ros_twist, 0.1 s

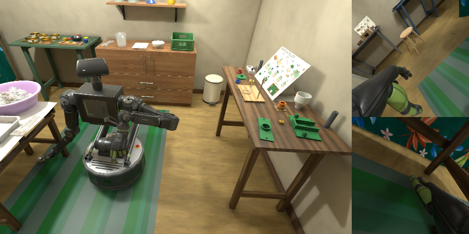R 86 -598 65, 14 -5 -99, -12 -99 4, 30, tips 56 104 74, 27 143 97, 5 154 102, -18 144 97, -40 123 85. L 395 262 672, 0 1 -100, -100 8 0, 79, tips 15 1 124, 24 -94 125, 7 -94 125, -10 -40 66, -22 -39 59. Base. Camera 1064 646 1476, -80 -9 -60, -13 99 3

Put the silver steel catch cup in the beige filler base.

right_twist: {linear: {x: 0.000, y: 0.000, z: -0.004}, angular: {x: 0.00, y: 0.00, z: 0.00}}
right_gripper: {position: 0.030}
right_thumb: {thumb_x: 0.000, thumb_y: 0.000, thumb_z: 0.000}
right_index: {index_x: 0.000, index_y: 0.000, index_z: 0.000}
right_middle: {middle_x: 0.000, middle_y: 0.000, middle_z: 0.000}
right_ring: {ring_x: 0.000, ring_y: 0.000, ring_z: 0.000}
right_little: {little_x: 0.000, little_y: 0.000, little_z: 0.000}
left_twist: {linear: {x: 0.000, y: -0.004, z: 0.002}, angular: {x: 0.00, y: 0.00, z: 0.00}}
left_gripper: {position: 0.079}
left_thumb: {thumb_x: 0.000, thumb_y: 0.000, thumb_z: 0.000}
left_index: {index_x: 0.000, index_y: 0.000, index_z: 0.000}
left_middle: {middle_x: 0.000, middle_y: 0.000, middle_z: 0.000}
left_ring: {ring_x: 0.000, ring_y: 0.000, ring_z: 0.000}
left_little: {little_x: 0.000, little_y: 0.000, little_z: 0.000}
cmd_vel: {linear: {x: -0.011, y: -0.227}, angular: {z: -0.03}}
